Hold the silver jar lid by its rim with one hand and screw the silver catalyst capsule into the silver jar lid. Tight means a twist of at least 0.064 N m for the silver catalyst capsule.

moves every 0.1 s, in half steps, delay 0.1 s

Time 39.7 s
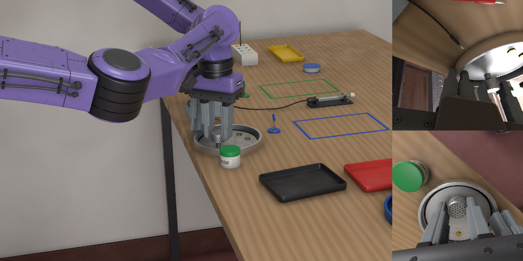C523 R509633550500600500415500552029e470580476 L498636565489583446579474445007e434547611

hold
R500500500500500500500
R500500500500492500510
R500500500500454500508
R500500500500410500500
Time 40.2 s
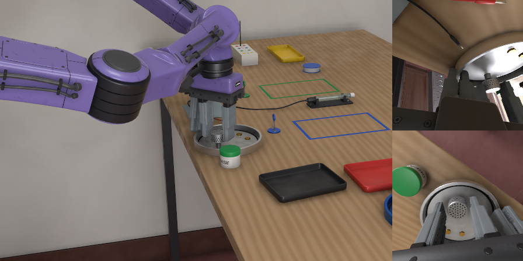C523 R509633550500600500416500554039e470580476 L498636565489583445579474445007e434547611

R500500500500378500500
R500500500500368500500
R500500500500366500500
R500498500500368500500
R500500500500368500500
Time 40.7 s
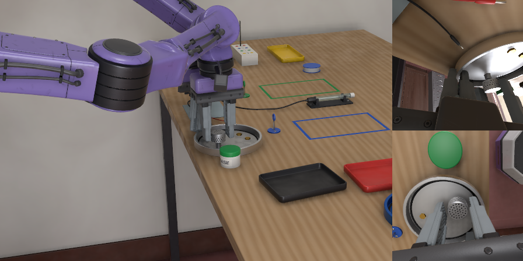C523 R508633550500600500407500464037e472575475 L498636565489583445579474445007e434547611

R500500500500366500500
R500500500500366500500
R500500500500366500500
R500498500501366502500
R500500500501366502500e502486499
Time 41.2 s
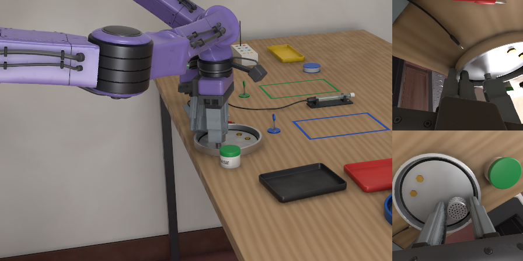C523 R509633550500600500484500401037e473570475 L498636565489583445579474445007e434547611

R500498500500368500500
R498500501500368500500
R500498500500366500500
R498500501501374502500
R500500500500412500500
